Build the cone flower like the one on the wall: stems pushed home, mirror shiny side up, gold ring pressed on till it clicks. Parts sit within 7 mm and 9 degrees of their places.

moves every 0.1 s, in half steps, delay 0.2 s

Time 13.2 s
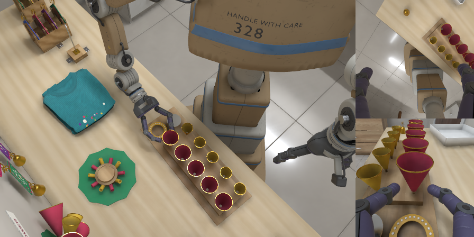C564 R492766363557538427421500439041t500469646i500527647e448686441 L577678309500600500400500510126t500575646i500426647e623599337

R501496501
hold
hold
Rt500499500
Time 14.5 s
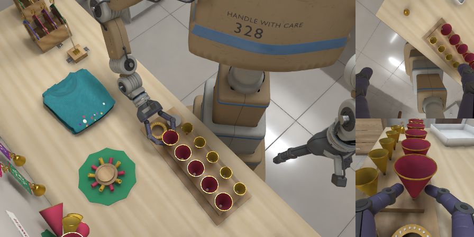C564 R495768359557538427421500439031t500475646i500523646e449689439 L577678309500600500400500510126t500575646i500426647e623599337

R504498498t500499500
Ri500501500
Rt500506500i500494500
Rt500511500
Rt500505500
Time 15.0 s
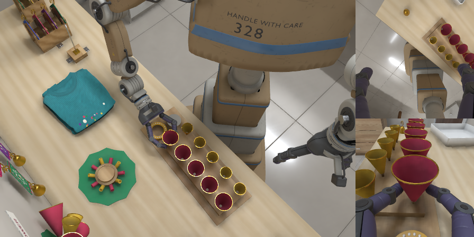C564 R496769358557538427421500439033t500475646i500524647e450690437 L577678309500600500400500510126t500575646i500426647e623599337

Ri500497499
Rt500502498i500491496
Rt500505498i500490497
Rt500506498
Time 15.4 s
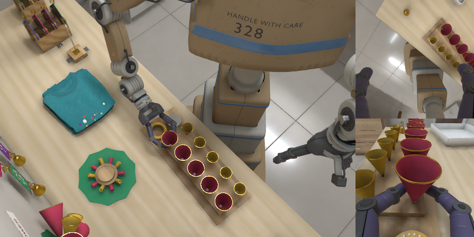C564 R496769358557538427421500439025t500480647i500522648e450690437 L577678309500600500400500510126t500575646i500426647e623599337

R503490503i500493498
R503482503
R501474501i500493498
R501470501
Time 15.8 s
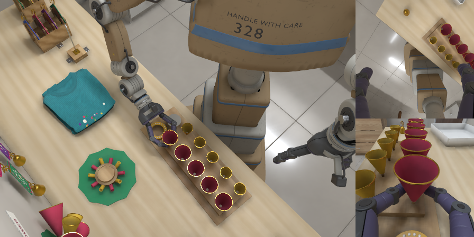C564 R496768358557538427421500439022t500480646i500519646e450690438 L577678309500600500400500510126t500575646i500426647e623599337

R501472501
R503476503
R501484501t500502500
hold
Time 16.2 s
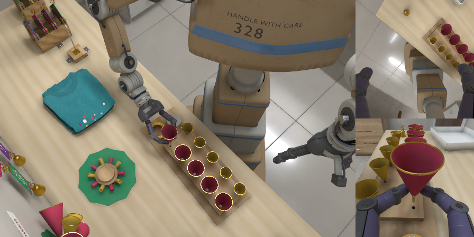C564 R496763358557538427421500439013t500484645i500514645e447687440 L577678309500600500400500510126t500575646i500426647e623599337

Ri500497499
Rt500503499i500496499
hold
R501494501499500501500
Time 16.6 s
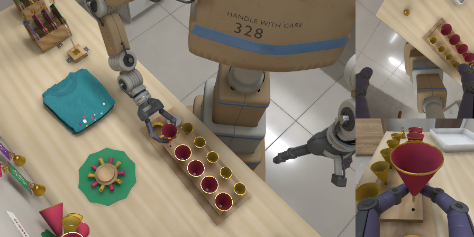C564 R496761358557538427421500439013t500484645i500514645e447686440 L577678309500600500400500510126t500575646i500426647e623599337

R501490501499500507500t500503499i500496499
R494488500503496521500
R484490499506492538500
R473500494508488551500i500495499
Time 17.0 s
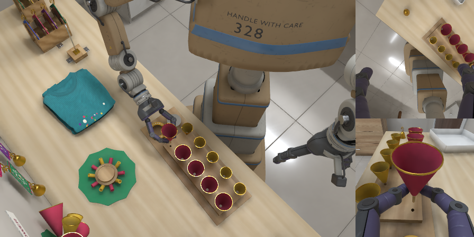C564 R496760358556539427421498439012t500485645i500514645e446685441 L577678309500600500400500510126t500575646i500426647e623599337

R464510484510486555500t500503499e464476468
R456518471513480557500
R453524463516478557500t500504499
R452524454517476556500
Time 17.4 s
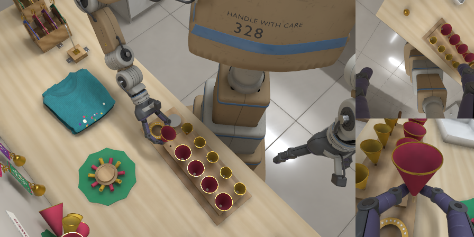C564 R490761356544560434431476432012t500485645i500513646e439679437 L577678309500600500400500510126t500575646i500426647e623599337

R458522454518476551500
R462520453520476547500
R468516455522476541500
R472514456523474540500
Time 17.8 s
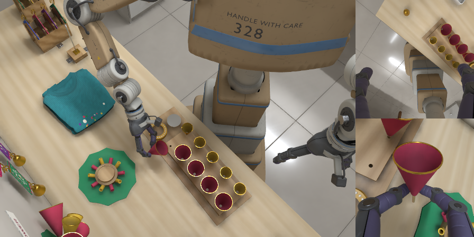C564 R479768347525582449458462418011t500486645i500513646e436681424 L577678309500600500400500510126t500575646i500426647e623599337

R477512460525474538500
R480508469525474535500
R483504477523476531500
R489502488518482522500
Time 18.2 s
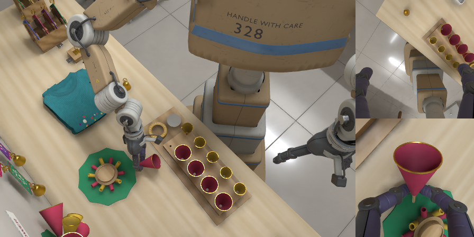C564 R472772337506594466486468406011t500486645i500513646e440687407 L577678309500600500400500510126t500575646i500426647e623599337

R494500497513490512500
R499498501506496505500
hold
hold
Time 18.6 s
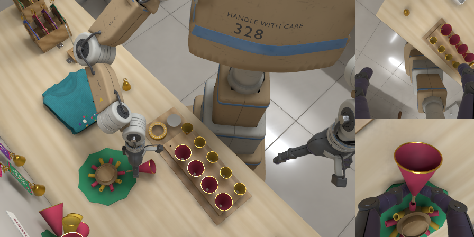C564 R468773334494598479504480402011t500486645i500513646e445689395 L577678309500600500400500510126t500575646i500426647e623599337

R500502503500500500500
R497504503499498499500
R497504503
R496500502
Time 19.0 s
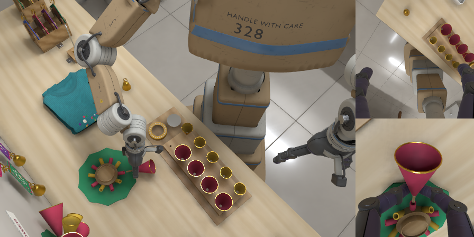C564 R468774334493598480505480402011t500486645i500513646e445689394 L577678309500600500400500510126t500575646i500426647e623599337

hold
R499498501
hold
Ri500494498
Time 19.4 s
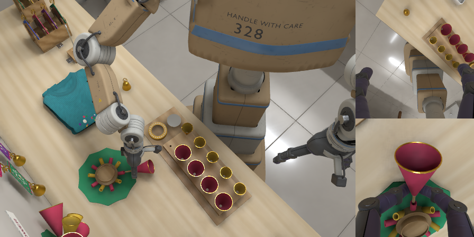C564 R467775334494598479505480402011t500486645i500513646e445689395 L577678309500600500400500510126t500575646i500426647e623599337

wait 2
R500496500
R497498500
R493498502
R490500502
